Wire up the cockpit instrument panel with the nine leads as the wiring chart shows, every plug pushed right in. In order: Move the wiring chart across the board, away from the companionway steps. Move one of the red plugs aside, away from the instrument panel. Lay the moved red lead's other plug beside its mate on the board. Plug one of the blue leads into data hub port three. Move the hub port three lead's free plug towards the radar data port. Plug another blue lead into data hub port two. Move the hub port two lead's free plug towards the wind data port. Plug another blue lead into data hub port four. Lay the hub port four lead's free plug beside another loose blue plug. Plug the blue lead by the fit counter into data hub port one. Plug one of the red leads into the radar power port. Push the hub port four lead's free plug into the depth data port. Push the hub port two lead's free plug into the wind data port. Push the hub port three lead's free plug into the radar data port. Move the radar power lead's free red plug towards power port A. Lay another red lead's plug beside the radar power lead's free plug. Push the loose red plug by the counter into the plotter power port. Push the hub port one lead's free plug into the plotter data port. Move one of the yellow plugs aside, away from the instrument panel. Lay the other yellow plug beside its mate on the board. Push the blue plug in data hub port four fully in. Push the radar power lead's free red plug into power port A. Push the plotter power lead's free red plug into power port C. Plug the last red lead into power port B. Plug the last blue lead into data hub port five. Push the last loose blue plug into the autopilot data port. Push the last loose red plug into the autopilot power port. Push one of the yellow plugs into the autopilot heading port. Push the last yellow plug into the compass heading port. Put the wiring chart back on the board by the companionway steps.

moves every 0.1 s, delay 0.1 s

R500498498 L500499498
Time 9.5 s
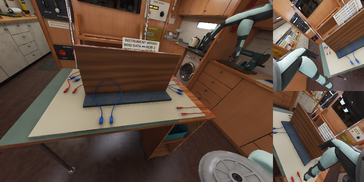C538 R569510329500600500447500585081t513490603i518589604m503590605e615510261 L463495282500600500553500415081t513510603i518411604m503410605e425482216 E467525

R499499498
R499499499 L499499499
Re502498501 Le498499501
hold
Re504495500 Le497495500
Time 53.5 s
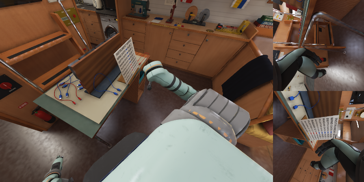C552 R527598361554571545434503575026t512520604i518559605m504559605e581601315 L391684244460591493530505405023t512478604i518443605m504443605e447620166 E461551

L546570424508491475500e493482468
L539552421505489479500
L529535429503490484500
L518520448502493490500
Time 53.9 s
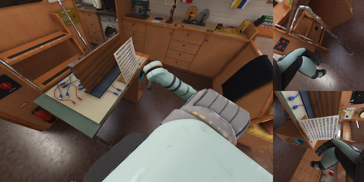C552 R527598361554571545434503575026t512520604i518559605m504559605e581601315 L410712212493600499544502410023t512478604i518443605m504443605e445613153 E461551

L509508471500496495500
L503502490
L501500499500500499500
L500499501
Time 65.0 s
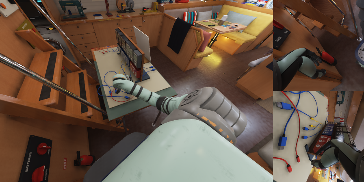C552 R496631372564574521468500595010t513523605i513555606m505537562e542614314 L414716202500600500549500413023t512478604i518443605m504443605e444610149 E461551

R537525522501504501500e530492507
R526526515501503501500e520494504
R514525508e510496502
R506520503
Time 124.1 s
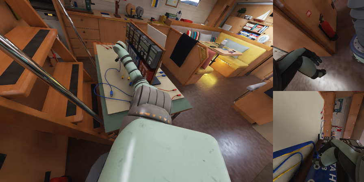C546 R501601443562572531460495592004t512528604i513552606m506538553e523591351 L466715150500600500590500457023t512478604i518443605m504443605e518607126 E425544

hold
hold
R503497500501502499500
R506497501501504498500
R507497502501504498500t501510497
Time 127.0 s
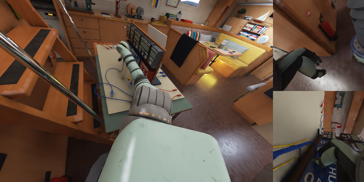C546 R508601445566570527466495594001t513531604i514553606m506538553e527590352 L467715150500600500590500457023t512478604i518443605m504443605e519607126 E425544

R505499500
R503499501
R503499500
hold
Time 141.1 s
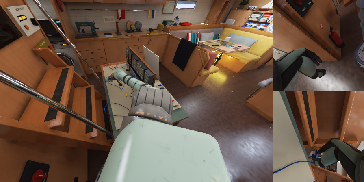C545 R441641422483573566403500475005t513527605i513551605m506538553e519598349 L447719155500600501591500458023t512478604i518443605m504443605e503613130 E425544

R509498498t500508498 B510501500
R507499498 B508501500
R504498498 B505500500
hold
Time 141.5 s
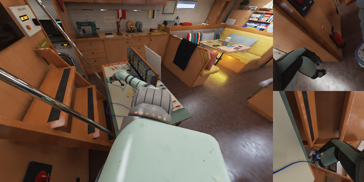C545 R444641422483573566403500475005t513527605i513551605m506538553e523598348 L447719155500600501591500458023t512478604i518443605m504443605e502613130 E425544

hold
hold
hold
hold
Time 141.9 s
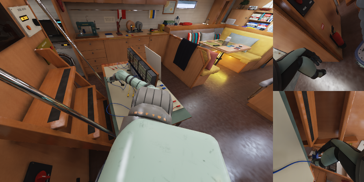C545 R444641421483573566403500475005t513527605i513551605m506538553e522598348 L447719155500600501591500458023t512478604i518443605m504443605e502613130 E425544

hold
R499498499 L500500500
Re502502501 L500503499e500504500
R500497500e503505502 L500507499e499508499
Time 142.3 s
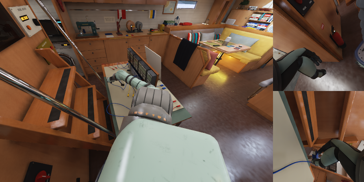C545 R444640421483573566403500475005t513527605i513551605m506538553e523598348 L447719155500600501591500457023t512478604i518443605m504443605e502613130 E425544

Re504507503 L500510500e500511499
R500497499e506508504 L500512500e500513500
Re506509505 L500515499e500515500
Re506510505 L500517499e499517500
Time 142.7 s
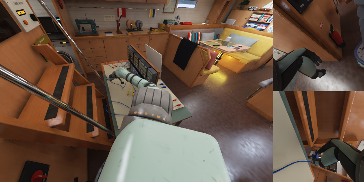C545 R446635421483573566403500475005t513527605i513551605m506538553e526595349 L449719155500600501591500457023t512478604i518443605m504443605e503612130 E425544

Re505510506 L500518500e499518500
Re505510506 L500518500e499519501
Re505510506 L500518499e499519501
Re504509505 L500518499e499518501
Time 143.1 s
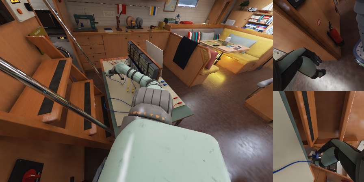C545 R449627420483573566403500475005t513527605i513551605m506538553e532592350 L452719154500600501590500457023t512478604i518443605m504443605e506612129 E425544

Rt499508497e504509505 L499517499e499518501
Re503508504 L499515500e499516500
R499498500e502507504 L500513500e499513500
R500499499e502505503 L500510500e500510501
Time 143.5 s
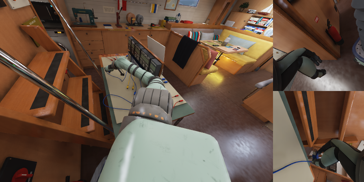C546 R453618419483573566403500475005t512527604i513551605m506538553e537587351 L456718153500600501590500457023t512478604i518443605m504443605e509611128 E425544

R500499499e502503502 L499506500e500507501
Re500502501 L499503499e500504501
Rt502508498 L500501499e499501501
hold
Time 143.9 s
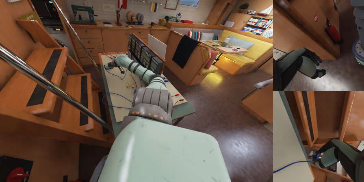C546 R455614419483573566403500475005t511527604i513551605m506538553e540584352 L457717153500600501590500457023t512478604i518443605m504443605e511610128 E425544

hold
hold
hold
hold
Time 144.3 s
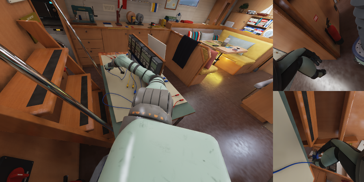C546 R454614419483573566403500475005t512527604i513551605m506538553e539585352 L457718153500600501590500457023t512478604i518443605m504443605e510610128 E425544

hold
hold
hold
hold
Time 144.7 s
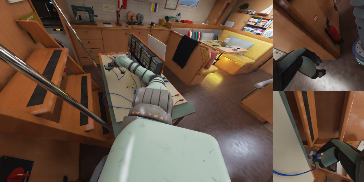C546 R454614419483573566403500475005t512527604i513551605m506538553e540585352 L457718153500600501590500457023t512478604i518443605m504443605e510610128 E425544

hold
hold
hold
hold
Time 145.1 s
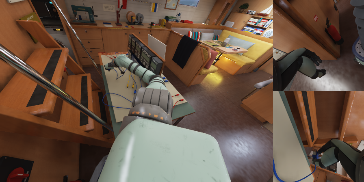C546 R454614419483573566403500475005t512527604i513551605m506538553e540585352 L457718153500600501590500457023t512478604i518443605m504443605e510610128 E425544

hold
R498502504
R495506510
R491511517
R489515523t502509498
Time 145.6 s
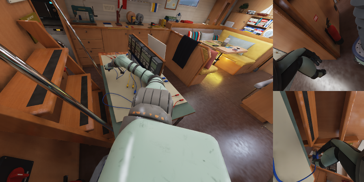C546 R453616421483573566403500475005t512527604i513551605m506538553e537585352 L457718153500600501590500457023t512478604i518443605m504443605e510610128 E425544

R489517523t502511497i502490497
R491517519t502512496i502489496m500500499
R494515511t502514496i502487496
R498513504t502515495i502485495
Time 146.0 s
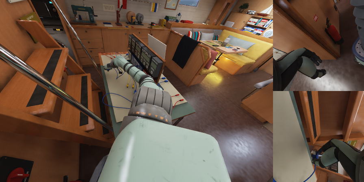C546 R449624431483574565403499475004t512528604i513551605m506538553e524588354 L457718153500600501590500457023t512478604i518443605m504443605e510610128 E425544

R500513500t502513496i502487496
R500512499t501508498i501491498
R501511499t501507498i501492498
R500510499
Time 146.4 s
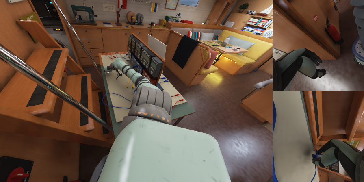C546 R448630432483573566403500475004t513528604i513552606m506538553e520590353 L457718153500600501590500457023t512478604i518443605m504443605e510610128 E425544

R500507499m500500501
R500503499
R501501499
hold
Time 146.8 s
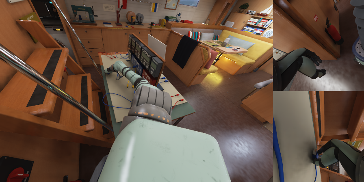C546 R448634432483573566403500475004t512528604i513552606m506538553e518592352 L457718153500600501590500457023t512478604i518443605m504443605e510610128 E425544

Rt501509498i502491497
Rt501510497i502489496
Rt501512496i502488495
Rt501513495i502486495m500500499
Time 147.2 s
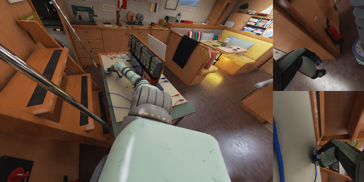C546 R448634432483573566403500475004t512528604i513552606m506538553e518592352 L457718153500600501590500457023t512478604i518443605m504443605e510611128 E425544

Rt501511497i502489497
Rt501503499i501496499m499500500
Rt500499500i500501500m500500501
Rt500498500i500501500
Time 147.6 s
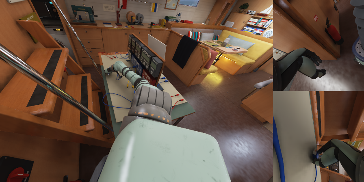C546 R448635432483573566403500475005t512528604i513552606m505538553e518592352 L457718153500600501590500457023t512478604i518443605m504443605e510611128 E425544

Rt500498500i500502500
Rt500498500i500503500
Rt500495500i500506500m500500501
Rt501495500i500506500m500499504
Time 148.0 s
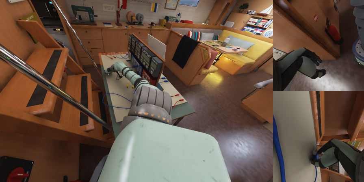C546 R448635432483573566403500475008t512525604i513553605m506538554e518592352 L457718153500600501590500457023t512478604i518443605m504443605e510611128 E425544

Rt501495500i500506500m499500504
Rm499499506
R500497500i500503500
R500493500
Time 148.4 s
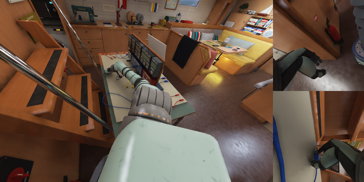C546 R448635432483573566403500475014t512521604i513558605m505537559e518592352 L457718153500600501590500457023t512478604i518443605m504443605e510611128 E425544

R500486499500499500500t501502500m500500502
R500476499t501509499i501493499m500500501
R500469499500500500500t500501500i500499500m500500502
R501467499t500502500i500498500m500500501
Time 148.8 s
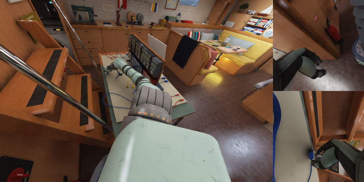C546 R448628432483573566403500474010t513524604i513557605m505536561e520590353 L457718153500600501590500457023t512478604i518443605m504443605e510610128 E425544

R501468499t499496501
R500474499
R500482499
R500490499t500499500
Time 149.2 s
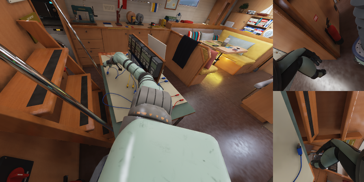C546 R448616432483573566403500475012t513522605i513557605m505536562e524584356 L457718153500600501590500457023t512478604i518443605m504443605e510611128 E425544

hold
hold
hold
hold
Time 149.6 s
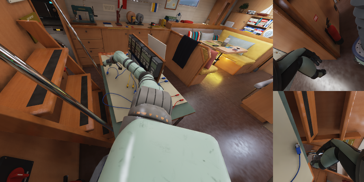C546 R448615432483574566403500475013t513521605i513557605m505536562e524583356 L457718153500600501590500457023t512478604i518443605m504443605e510610128 E425544

hold
R501497498
R501496498
hold
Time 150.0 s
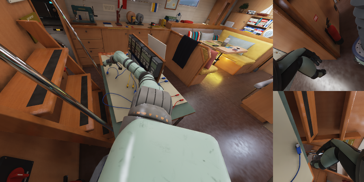C546 R448615432483573566403500475013t513521605i513557605m505536562e524583356 L457718153500600501590500457023t512478604i518443605m504443605e510610128 E425544

hold
hold
hold
hold
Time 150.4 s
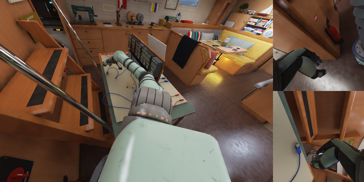C546 R448614432483573566403500475013t513521605i513557605m505536562e525583356 L457718153500600501590500457023t512478604i518443605m504443605e510610128 E425544

hold
hold
hold
R498507499500501500500t500498500i500502501
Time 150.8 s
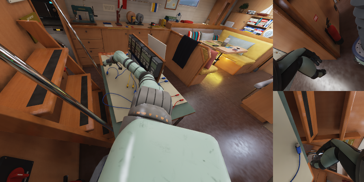C546 R448614432483574566403500475013t513521605i513557605m505536562e525583356 L457718153500600501590500457023t512478604i518443605m504443605e510610128 E425544

R496516498500503500500
R494522498500504500500i500502500
R493526498499504500500
R495522499
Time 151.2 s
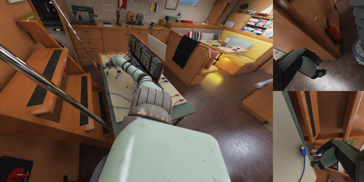C546 R446623432486574566402500479016t513520605i513560606m505536562e522586355 L457718153500600501590500457023t512478604i518443605m504443605e510610128 E425544

R498517499
R500513499
R500511498
R500509499
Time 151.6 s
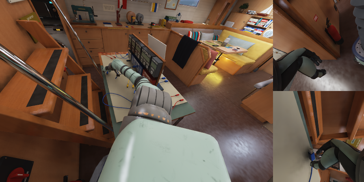C546 R445631432486574566402500480016t513519605i513560605m505536562e519590353 L457718153500600501590500457023t512478604i518443605m504443605e510610128 E425544

R500507499
R501503499
hold
hold
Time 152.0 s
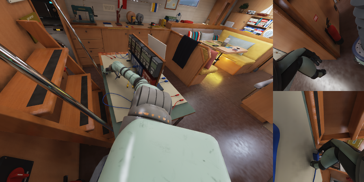C546 R446634432486574566402500480016t513519605i513560605m505536562e517592352 L457718153500600501590500457023t512478604i518443605m504443605e510610128 E425544

Rt500504500i499498500
Rt500506500i499496500
Rt500506500i500496500
Rt500505500i500495500
Rt500505500i500495500
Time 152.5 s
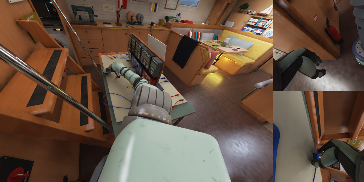C546 R446634432486574566402500480009t513525605i513557605m505536562e517592352 L457718153500600501590500457023t512478604i518443605m504443605e510610128 E425544

Rt500505500i500495500
Rt500505500i501495500
Ri500499500
Rt500506498i501493498
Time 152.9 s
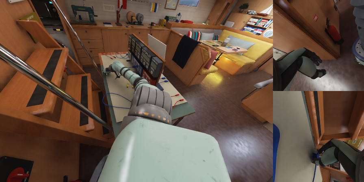C546 R446634432486574566402500480003t513529605i513553606m505536562e517592352 L457718153500600501590500457023t512478604i518443605m504443605e510611128 E425544

Rt501512495i502487495m500500498
Rt502516493i503483493m500500497
Ri503484494
Rt502516494m500500497
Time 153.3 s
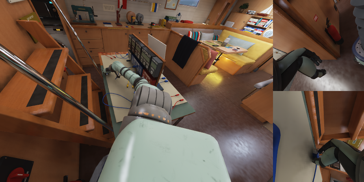C546 R446634432486574566402500480001t513530604i513551605m505536560e517592352 L457718153500600501590500457023t512478604i518443605m504443605e510610128 E425544

Rm500500497
hold
Rm500500497
R500495499
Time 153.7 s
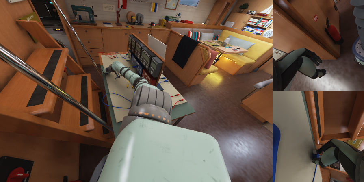C546 R446634432486574566402500480001t513530604i514551605m505536557e517592352 L457718153500600501590500457023t512478604i518443605m504443605e510611128 E425544

R500490499
R501482501m500500498
R502475503
R502468506
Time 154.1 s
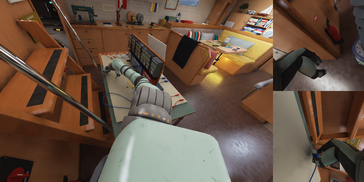C546 R446629432486574566402500480001t513530604i515551605m505536555e518590353 L457718153500600501590500457023t512478604i518443605m504443605e510610128 E425544

R502464509t503516494m500501499
R502460510
R503458510
R503458509500501500500
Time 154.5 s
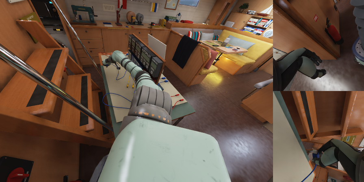C546 R446614436487574566402500480002t513530604i515551605m505537553e519583357 L457718153500600501590500457023t512478604i518443605m504443605e510610128 E425544

R503458507
R503457505
R503457504500501500500
R503457503
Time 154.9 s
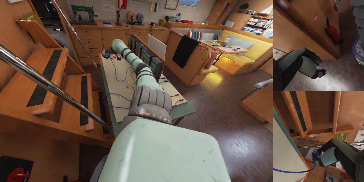C546 R448596440487574566402500481002t513530604i515551605m505537553e519573360 L457718153500600501590500457023t512478604i518443605m504443605e510610128 E425544

R502457503500501500500
R502460502
R502463502
R502472501501501500500
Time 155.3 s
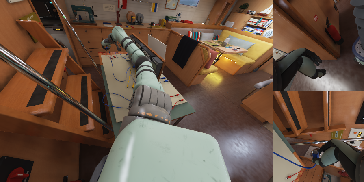C546 R448580441488575566402500482002t513530604i515551605m505537553e517564362 L457718153500600501590500457023t512478604i518443605m504443605e510611128 E425544

R501481500
R501489500t504516494
hold
hold
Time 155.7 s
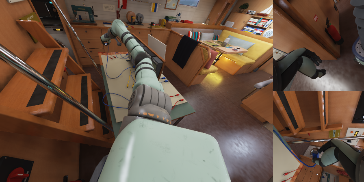C546 R449572442489574566401500483002t514530604i515551605m505537553e516559363 L457718153500600501590500457023t512478604i518443605m504443605e510610128 E425544

hold
hold
hold
hold
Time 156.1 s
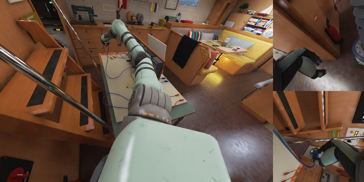C546 R449572442489574566401500483002t515530604i515551605m505537553e516559363 L457718153500600501590500457023t512478604i518443605m504443605e510610128 E425544

hold
R500501496500504500500
R499505493500509500500
R499509489500516500500
R498513485500521500500
